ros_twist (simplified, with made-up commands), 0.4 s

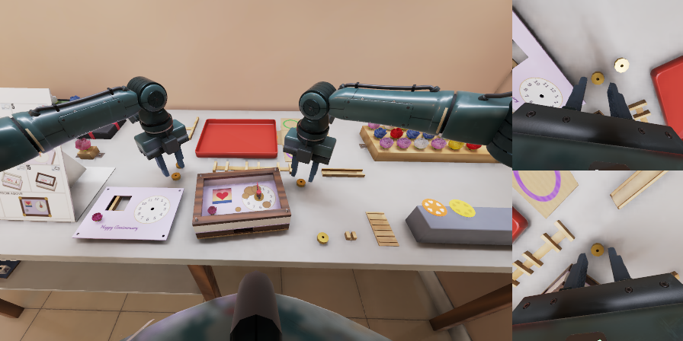R 526 -125 44, 1 0 -100, -44 -90 0, 36. L 551 228 45, 0 0 -100, 72 -69 0, 36. Base. Head 0 44. Camera 111 0 457, 72 0 -69, 0 -100 0

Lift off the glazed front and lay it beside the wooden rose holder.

right_twist: {linear: {x: -0.093, y: 0.093, z: 0.113}, angular: {x: 0.00, y: 0.00, z: -0.65}}
right_gripper: {position: 0.033}
left_twist: {linear: {x: -0.055, y: 0.023, z: 0.148}, angular: {x: 0.00, y: -0.01, z: -0.89}}
left_gripper: {position: 0.036}
cmd_vel: {linear: {x: 0.000, y: 0.000}, angular: {z: 0.000}}
head: {pan: 0.00, tilt: 0.00}
